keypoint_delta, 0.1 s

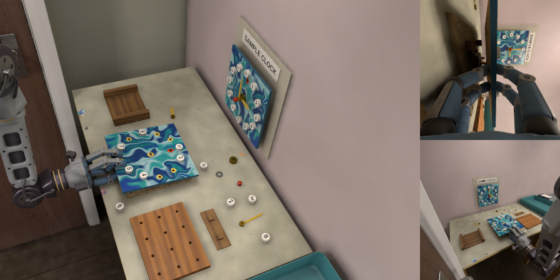R -194 872 710, 91 -1 41, -1 -100 0, 1, tips 19 -4 144, 18 12 146, -18 12 145, -18 -5 144. Base. Camera 1723, 5 73 68, 100 -7 0

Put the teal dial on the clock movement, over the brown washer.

R500494501499511497501520498t500520489i500453454m500453455r500534479 B500500500
